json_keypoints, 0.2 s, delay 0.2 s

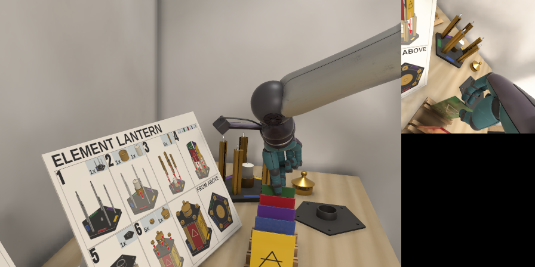R 422 42 939, -18 -5 -98, -1 -100 5, 16, tips 15 31 124, 24 62 125, 6 62 125, -10 40 66, -21 39 60. Base. Camera 432 821 1255, 20 -94 -26, -98 -21 3
{"arm": {"points": [442.9, 48.0, 1056.5, 421.6, 60.1, 937.7, 421.4, 24.2, 939.5], "thumb": [15.1, 31.3, 124.2], "index": [23.8, 62.3, 125.3], "middle": [6.1, 62.3, 125.1], "ring": [-9.9, 40.4, 66.2], "little": [-21.4, 39.1, 59.8]}, "base": [0.0, 0.0, 0.000]}

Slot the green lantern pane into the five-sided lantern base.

{"arm": {"points": [442.8, 47.5, 1047.3, 421.7, 58.5, 928.5, 421.5, 24.9, 930.2], "thumb": [15.1, 33.8, 124.2], "index": [23.8, 59.8, 125.3], "middle": [6.1, 59.9, 125.2], "ring": [-9.9, 40.6, 66.1], "little": [-21.3, 38.8, 59.4]}}
